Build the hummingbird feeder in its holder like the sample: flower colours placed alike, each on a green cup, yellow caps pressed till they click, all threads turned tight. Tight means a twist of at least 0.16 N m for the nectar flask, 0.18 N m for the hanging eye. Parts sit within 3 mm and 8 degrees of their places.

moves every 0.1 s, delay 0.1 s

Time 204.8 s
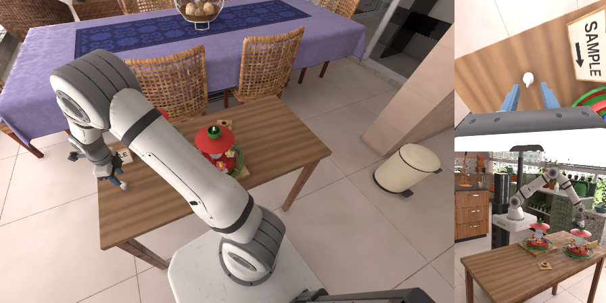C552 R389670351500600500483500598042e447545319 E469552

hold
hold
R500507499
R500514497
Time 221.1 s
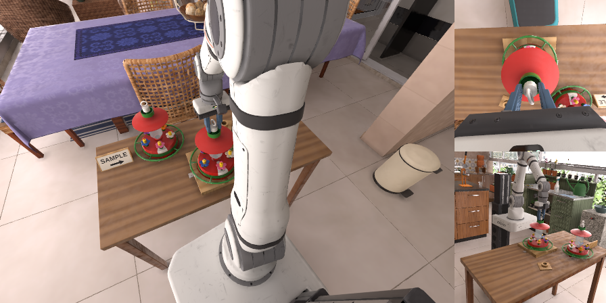C552 R485625377500600500412500453035e506514302 E469552

R500499500500459500500
R500500500501446500500
R500500500501441500500
R501500500500440500500
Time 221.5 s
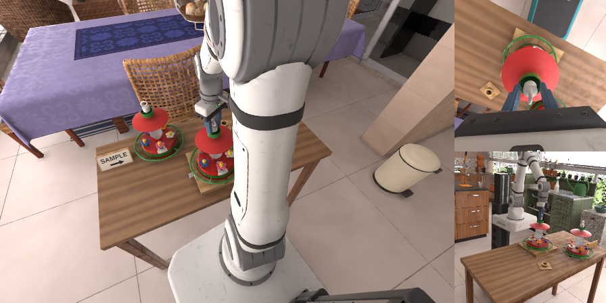C552 R485625377500600500450500413038e506514302 E469552

R500500500500439500500
R500500500500439500500
R500499500500440500500
R500499500501440500500
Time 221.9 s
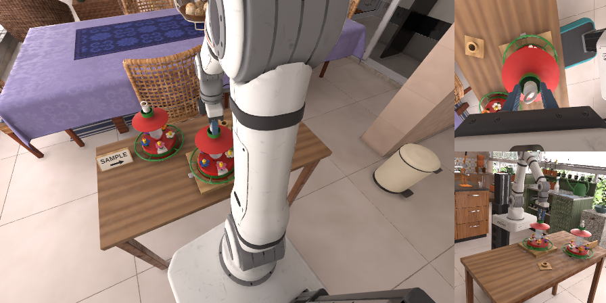C552 R485625377500600500546500411038e506514302 E469552

R500500500501440500500
R500500499500439499500
R500500500500439499500
R500500500500440500500
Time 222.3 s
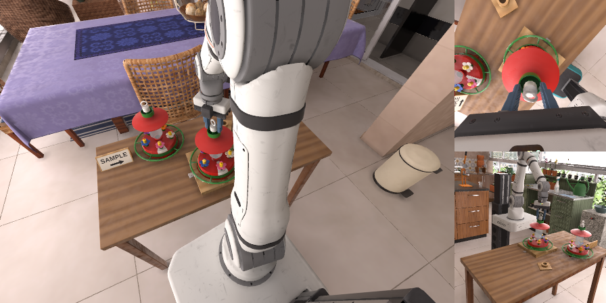C552 R485625377500600500595500469038e506514302 E469552

R501500500501440500500
R501500500501440500500
R500500500500439500500
R500500500500439499500
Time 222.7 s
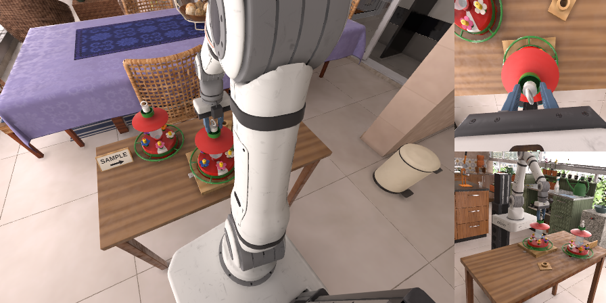C552 R485625377500600500585500553038e506514302 E469552

R500500500501440499500
R500500500501440500500
R500500500500440500500
R500500500500440500500
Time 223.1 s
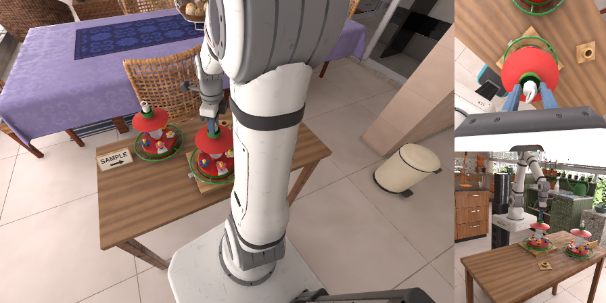C552 R485625377500600500512500599038e506514302 E469552

R500499500501439500500
R500499500501439500500
R500500500501440500500
R500500500500442499500
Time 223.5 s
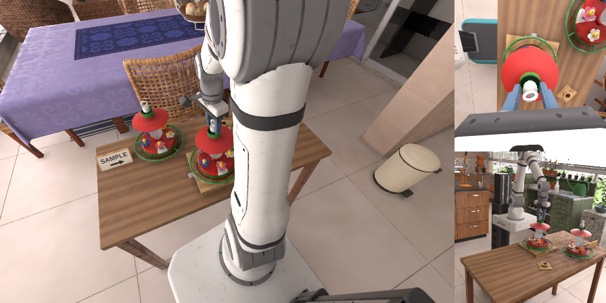C552 R485625377500600500430500572038e506514302 E469552

R500500500500452499500
R500500500500465500500
R500500500500481501500
hold
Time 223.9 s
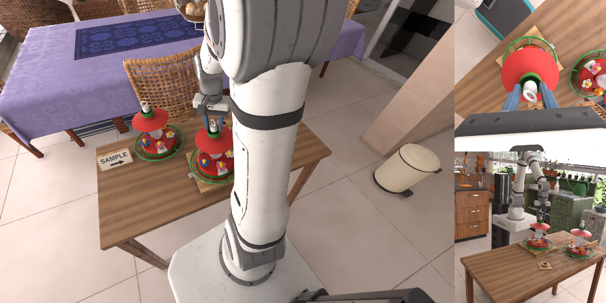C552 R485625377500600500400500510038e506514302 E469552

hold
hold
R500500500500500500483
hold
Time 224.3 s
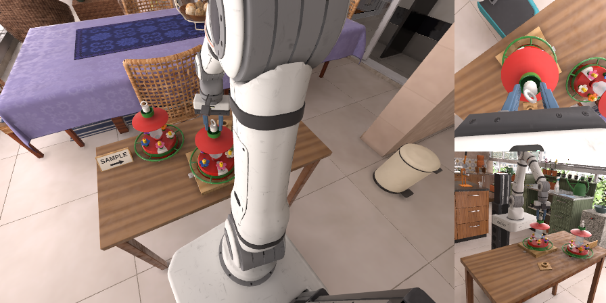C552 R485625377500600499400500504038e506514302 E469552

hold
R500500500500502500500
R500500500500512500500
R500500500500525500492
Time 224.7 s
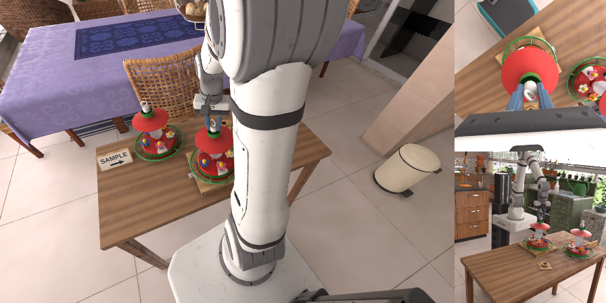C552 R485625377500600499400500507026e506514302 E469552

R500500500500542500500
R500500500500554500500
R500500500500559500500
R500500500499560500500
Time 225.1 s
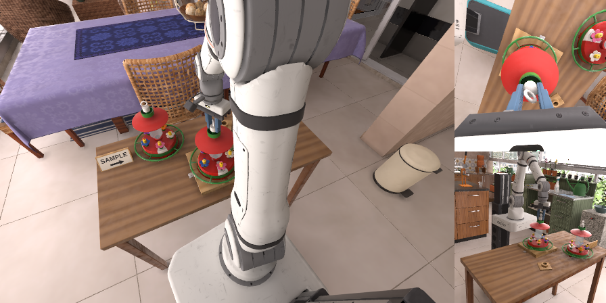C552 R485625377500600500425500566026e506514302 E469552

R500500500499560500500
R500500500499561500500
R500500500499561501500
R500500500499560501500
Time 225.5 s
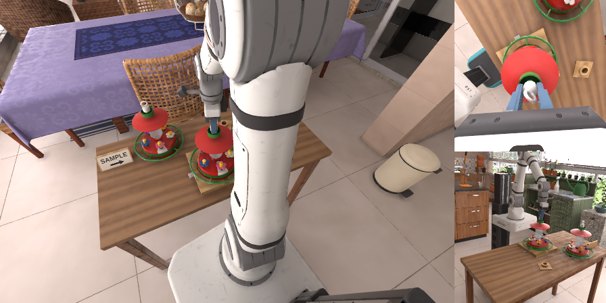C552 R485625377501600500503500600026e506514302 E469552

R500500500499560501500
R499500500499561501500
R499500500499561501500
R500500500499561501500
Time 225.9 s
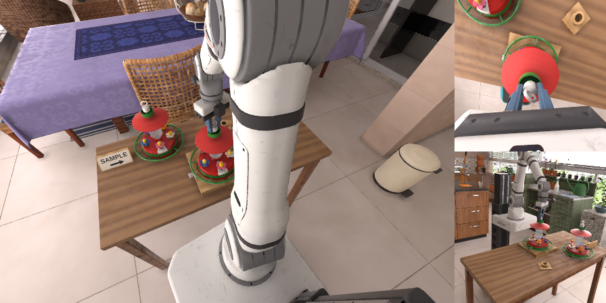C552 R485625377501600500579499561026e506514302 E469552

R500500500500560501500
R500501500500560501500
R499501500500561501500
R500501500500561501500
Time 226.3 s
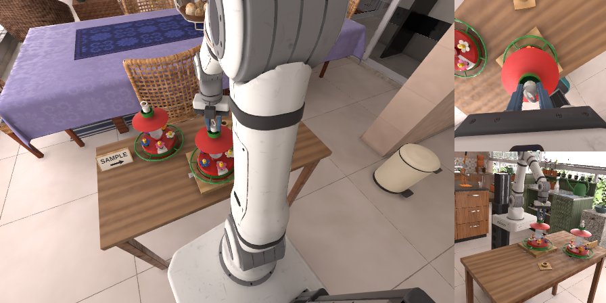C552 R485626377501600500597499477026e506514302 E469552

R500500500500560502500
R500500500500560502500
R500501500500561501500
R500501501500561501500
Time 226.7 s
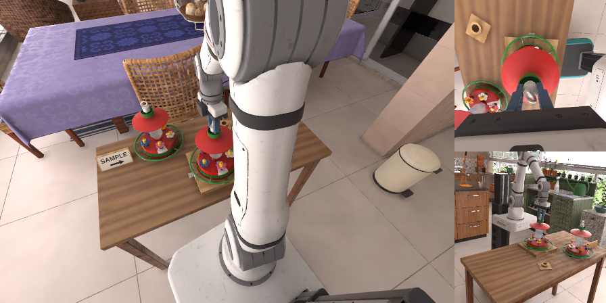C552 R485626377501600499533499406026e506514302 E469552

R500501500500560501500
R500501500500560501500
R500501500500561500500
R500501500500559500500
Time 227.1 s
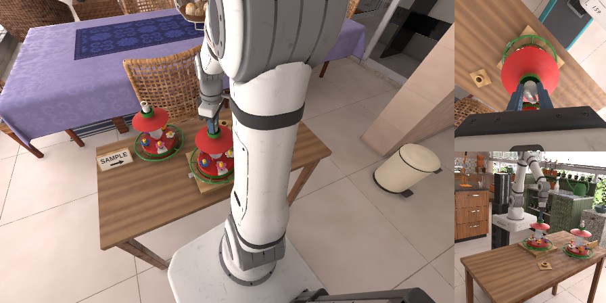C552 R485626377500600500458500409026e506514302 E469552

R500501500500548500500
R500500500500535500500
R500500500500519500500
hold
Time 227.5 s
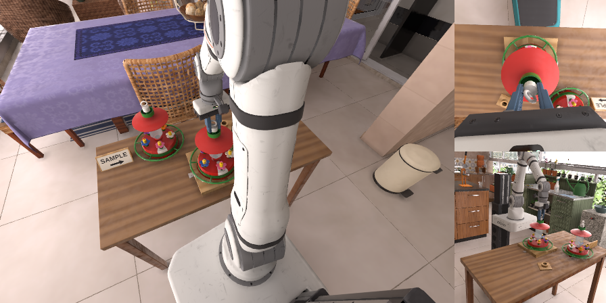C552 R485626377500600500412500452026e506514302 E469552

hold
R500500500500500500512
R500500500500498500500
R500500500500488500500
R500500500500475500500
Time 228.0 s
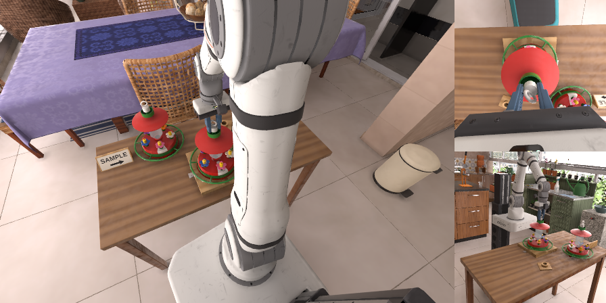C552 R485626377500600500413500451030e506514302 E469552

R500500500500460500500
R500500500500448500500
R500499500500443500500
R501499500500442500500
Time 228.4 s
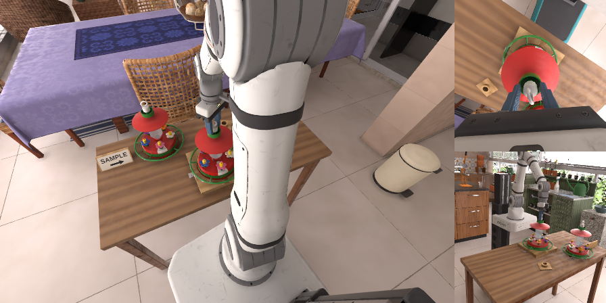C552 R485626377500600500458500409038e506515302 E469552

R501500500501442500500
R500500500501442500500
R500500500500442500500
R500500500500441500500
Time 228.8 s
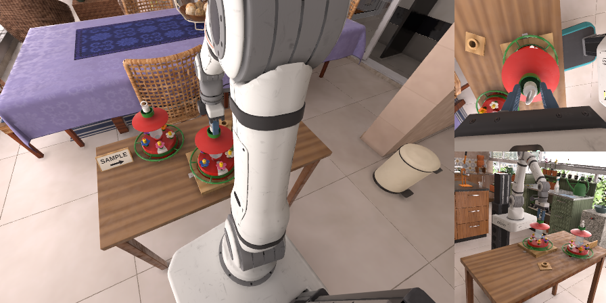C552 R485626377500600500541500409038e506514302 E469552

R500500500500441500500
R500500499500442500500
R500500500501442500500
R500500500501442500500
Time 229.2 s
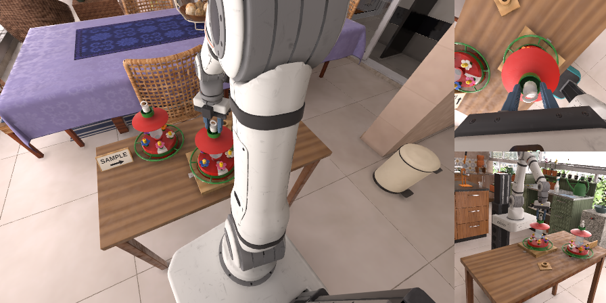C552 R485626377500600500596500471038e506514302 E469552

R500499500501441499500
R500499500500441499500
R500500500500442499500
R500500500500442500500
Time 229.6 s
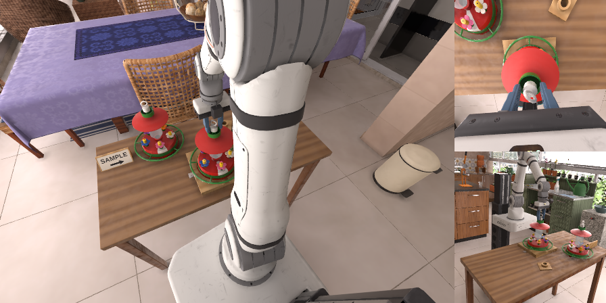C552 R485626377500600500584500554038e506514302 E469552

R500500500500442500500
R500500500501442500500
R500500500501441500500
R500500500501443500500
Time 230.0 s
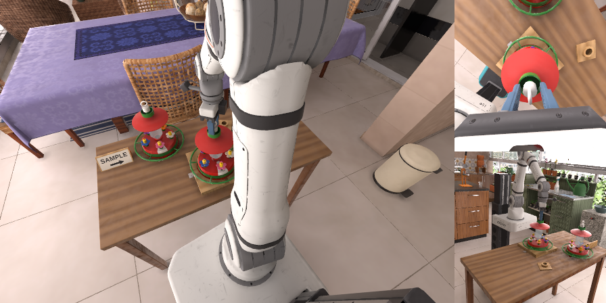C552 R485626377500600500515500599038e506514302 E469552

R500500500500454500500
R500500500500466499500
R500499500500481500500
hold
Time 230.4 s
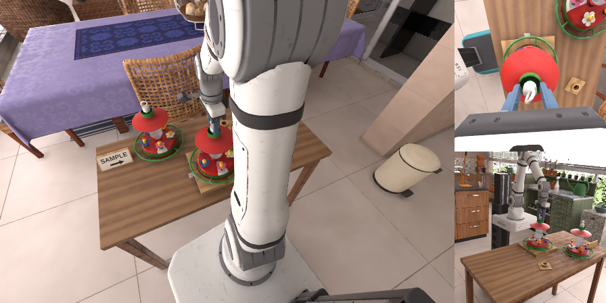C552 R485626377500600500455500589038e506514302 E469552

R501500500500500500500
hold
R500500500500500500482
hold
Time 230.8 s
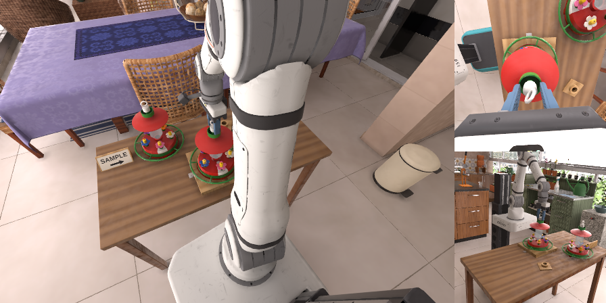C552 R485626377500600500453500588038e506514302 E469552

R500500500500501500500
hold
R500500500500502500500
R500500500500511500492
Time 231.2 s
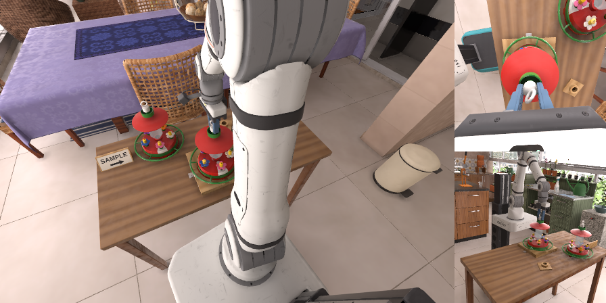C552 R485626377500600500454500589026e506514302 E469552

R500500500500524500500
R500500500500540500500
R500500500500552500500
R500500500499557500500
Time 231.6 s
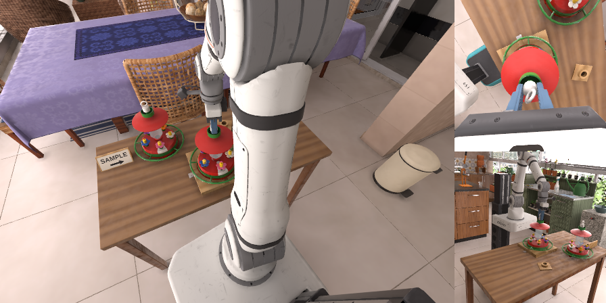C552 R485626377500600500496500600026e506514302 E469552

R500500500499558500500
R500500500499559500500
R500500500499559501500
R500500500499558501500
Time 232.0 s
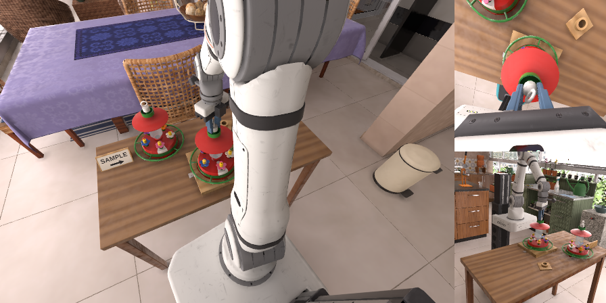C552 R485626377500600500573500569026e506514302 E469552

R500501500499558501500
R499501500499559501500
R499501500500559501500
R500501500500558501500
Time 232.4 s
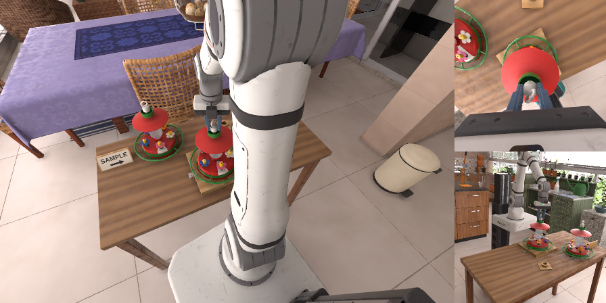C552 R485626377501600500599499490026e506514303 E469552

R500501500500558501500
R500501500500559501500
R500501500500559502500
R500501500500559502500
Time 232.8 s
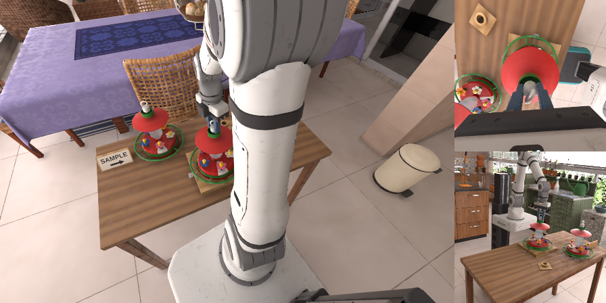C552 R485626377501600500549499413026e506514303 E469552

R500501500500558501500
R500501500500558501500
R500501500500559501500
R500501500500559500500
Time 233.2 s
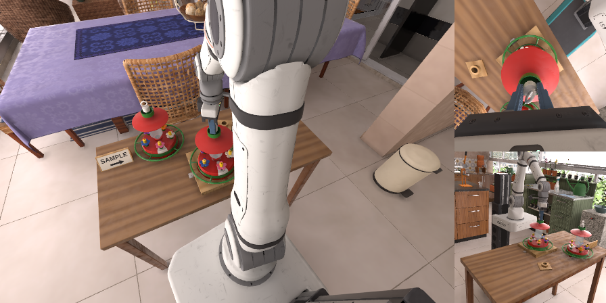C552 R485626377500600500466500406026e506514302 E469552

R500501500500556500500
R500501500500546501500
R500501500500534501500
R500501500500519500500
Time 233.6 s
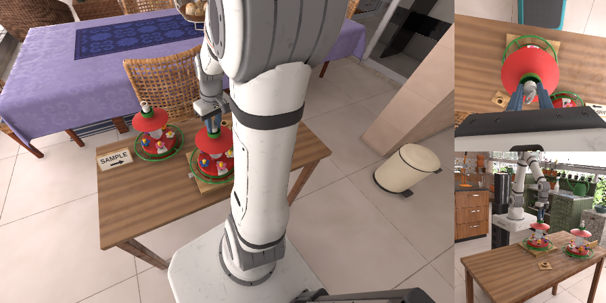C552 R485626377500600500417500444026e506514302 E469552

hold
hold
hold
R500501500500500500512
R500501500500497500500
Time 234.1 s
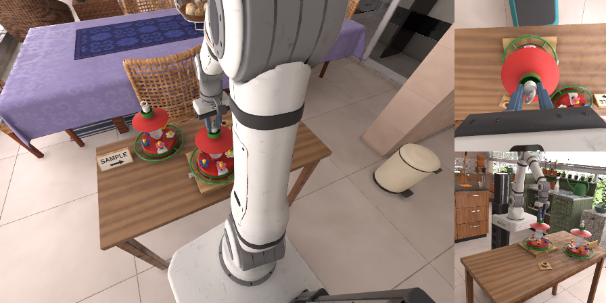C552 R485626377500600500411500454026e506514302 E469552

R500500500500487500500
R500499500500475500500
R500499500500460500500
R500500500500447500500
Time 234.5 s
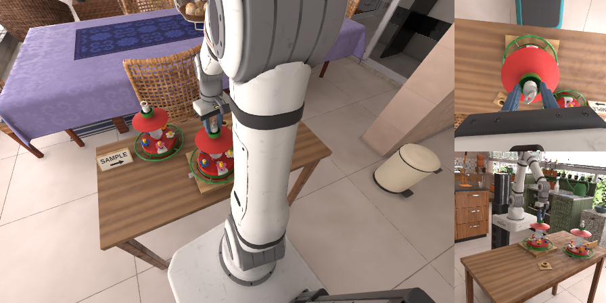C552 R485626377500600500421500438038e506514302 E469552

R500500500500442500500
R501500500500441500500
R501500500500440500500
R500500500501440500500
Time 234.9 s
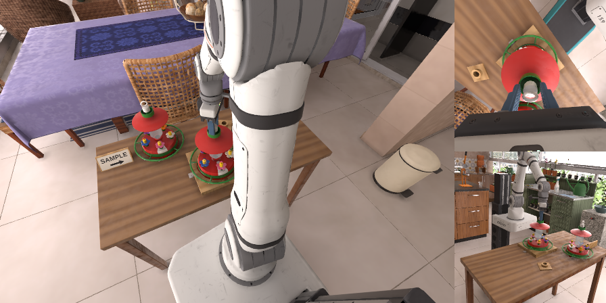C552 R485626377500600500490500400038e506515303 E469552

R500499500501441500500
R500499499500441500500
R500500500500440500500
R500500500500440500500
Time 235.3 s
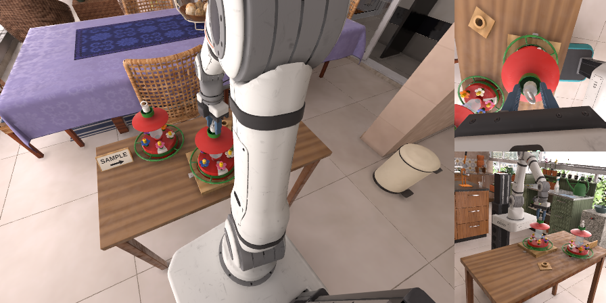C552 R485626377500600500570500429038e506514302 E469552

R500500500501441499500
R500500500501441499500
R500500500500440500500
R500500500500440500500
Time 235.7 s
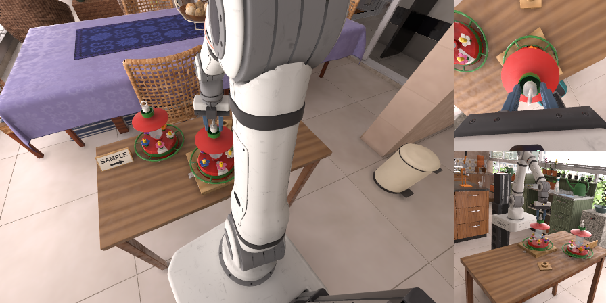C552 R485626377500600500600500508038e506514302 E469552

R500500500500441500500
R500500500501441499500
R500500500501441500500
R500500500500440500500
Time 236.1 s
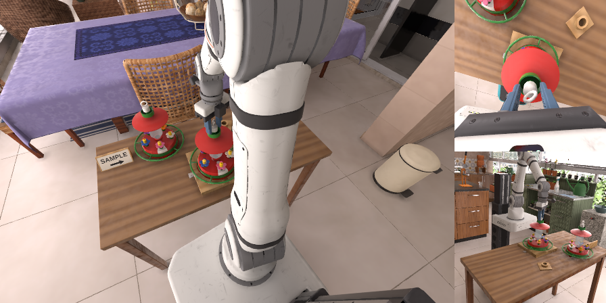C552 R485626377500600500558500581038e506514302 E469552

R500499500500440500500
R500500500501441499500
R500500500501441500500
R500500500500442500500
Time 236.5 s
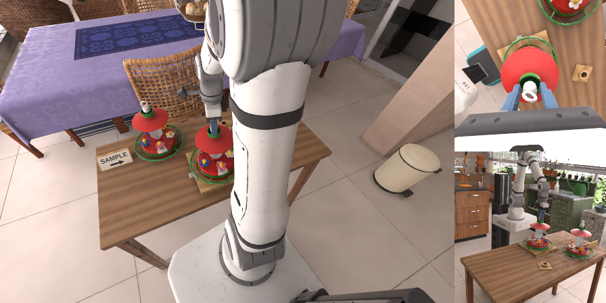C552 R485626377500600500475500597038e506514302 E469552

R501500500500452500500
R500500500501466500500
R500499499501482500500
hold
